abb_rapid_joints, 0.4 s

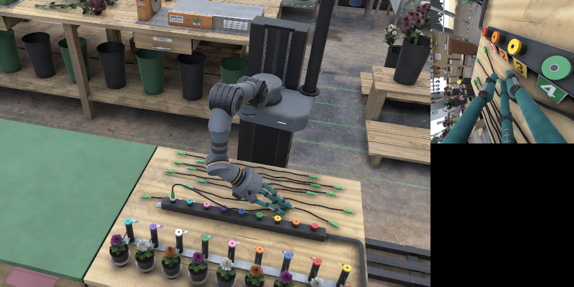R joints 7 -4 59 119 55 65 15, 468 205 830, -19 80 -57, 91 -8 -41, 25. Torso joints 734. Base. Camera 1415 286 1861, -73 -27 -63, -36 93 2
MoveAbsJ [6.8,-4.4,58.6,119.1,55.2,65.3,14.7], vmax, fine, tool0;
g_MoveTo 24.7;
Set_torso [733.7];
Set_base [0.0,0.0,0.0];

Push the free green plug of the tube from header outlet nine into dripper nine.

MoveAbsJ [10.5,-4.2,55.3,115.0,45.6,69.1,21.6], vmax, fine, tool0;
g_MoveTo 26.0;
